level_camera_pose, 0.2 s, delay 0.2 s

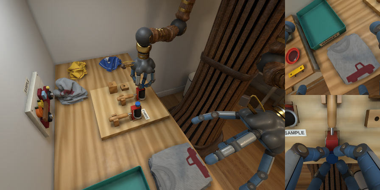R 18 553 671, 0 100 0, 39 0 92, 26, tips 0 -23 178, 21 -5 178, 3 22 178, -23 4 178. L 246 424 204, -67 73 -15, -45 -24 86, 195, tips 0 110 179, 110 0 179, 0 -110 179, -110 0 179. Base. Camera 699, 2 69 72, 100 -3 0
R504638418500600500539500592026t500500500i500500500m500500500r500500500 L562606301433573485455476586195t500500500i500500500m500500500r500500500 B500500500

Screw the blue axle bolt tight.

R505627418498600499528502596061t500480500i522504500m497521500r479497500
